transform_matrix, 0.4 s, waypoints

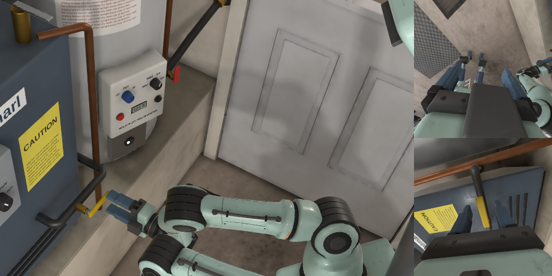R 355 -529 696, 71 -71 0, 2 3 -100, 52. L 358 -64 960, 0 0 -100, 0 -100 0, 94. Camera 529 397 2040, -28 -61 -74, -95 29 12
right matrix: -0.706 0.024 0.708 0.355 -0.707 0.031 -0.706 -0.529 -0.039 -0.999 -0.005 0.696; gripper: 0.052
left matrix: 1.000 0.000 0.000 0.358 0.000 -1.000 0.001 -0.064 0.000 -0.001 -1.000 0.960; gripper: 0.094

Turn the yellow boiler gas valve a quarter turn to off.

right matrix: -0.706 0.022 0.708 0.308 -0.707 0.022 -0.706 -0.482 -0.031 -1.000 0.000 0.698
left matrix: 1.000 0.000 0.000 0.358 0.000 -1.000 0.000 -0.064 0.000 0.000 -1.000 0.961
